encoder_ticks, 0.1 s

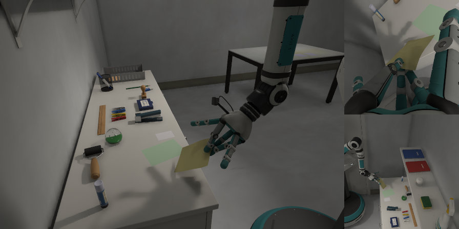R joints -28 43 136 160 48 0, 460 287 900, 50 55 -67, -45 -49 -75, 0, tips 0 -8 151, 110 -36 132, 6 6 151, -5 5 150, -109 -35 133. Torso joints 776. Camera 284 778 1309, 47 -74 -48, -85 -52 -3
1728,2543,3601,3870,2597,2050,0,0,-8,151,110,-36,132,6,6,151,-5,5,150,-109,-35,133,776

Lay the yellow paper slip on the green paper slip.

1766,2514,3591,3785,2563,2073,0,0,1,146,110,-36,132,1,1,148,-1,2,148,-107,-35,133,776
